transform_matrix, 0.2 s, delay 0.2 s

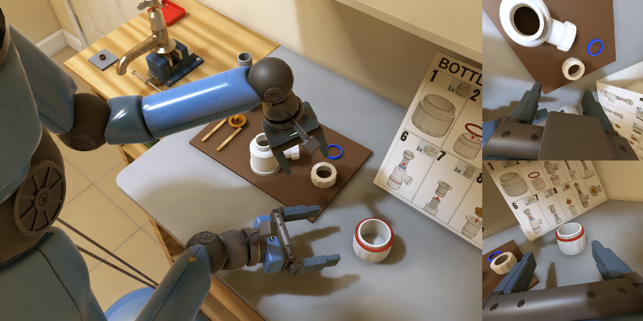R 455 -165 67, 91 -34 -26, -36 -93 -5, 94. L 524 -33 117, 22 -14 -97, 91 -32 25, 70. Camera 135 -481 884, 30 54 -79, 81 -58 -9
right matrix: 0.222 -0.363 0.905 0.455 -0.137 -0.930 -0.340 -0.165 0.966 -0.049 -0.256 0.067; gripper: 0.094
left matrix: 0.344 0.914 0.217 0.524 0.937 -0.319 -0.140 -0.033 -0.059 0.252 -0.966 0.117; gripper: 0.070

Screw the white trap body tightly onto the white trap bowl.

right matrix: 0.218 -0.421 0.881 0.468 -0.109 -0.907 -0.407 -0.179 0.970 -0.007 -0.243 0.059
left matrix: -0.350 0.928 0.125 0.511 0.931 0.360 -0.064 0.025 -0.104 0.094 -0.990 0.124; gripper: 0.062
